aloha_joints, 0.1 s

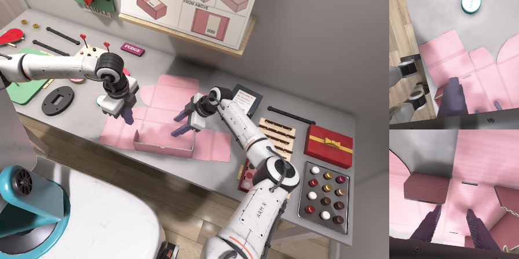R joints 68 23 -83 67 -77 66 -69, 511 -18 819, -13 53 -84, -97 -24 0, 58. L joints 77 35 -83 106 -100 92 -24, 430 128 897, 1 0 -100, 100 -7 1, 0. Torso joints 376. Base. Camera 90 -191 1601, 48 11 -87, 34 -94 7
[1.347, 0.614, -1.443, 1.850, -1.751, 1.614, -0.422, 0.00, 1.180, 0.407, -1.445, 1.174, -1.350, 1.148, -1.202, 0.45, 0.376, 0.000, 0.000, 0.000]

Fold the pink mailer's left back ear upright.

[1.342, 0.654, -1.456, 1.774, -1.755, 1.582, -0.692, 0.00, 1.167, 0.397, -1.462, 1.158, -1.370, 1.140, -1.207, 0.45, 0.375, 0.000, 0.000, 0.000]
